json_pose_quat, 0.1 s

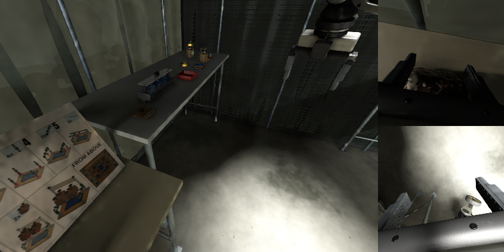R 480 -464 351, 11 -16 -98, -82 -57 0, 110. L 411 753 91, 27 33 -91, 77 -64 0, 80. Base. Camera 124 -20 518, 78 -18 -60, -23 -97 0
{"right": {"position": [0.480, -0.464, 0.351], "rotation": [0.046, 0.881, -0.463, 0.085], "gripper": 0.110}, "left": {"position": [0.411, 0.753, 0.091], "rotation": [0.094, -0.883, -0.416, -0.195], "gripper": 0.080}, "base": [0.000, 0.000, 0.000]}

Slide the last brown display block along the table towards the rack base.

{"left": {"position": [0.405, 0.745, 0.090], "rotation": [0.095, -0.883, -0.416, -0.196]}}
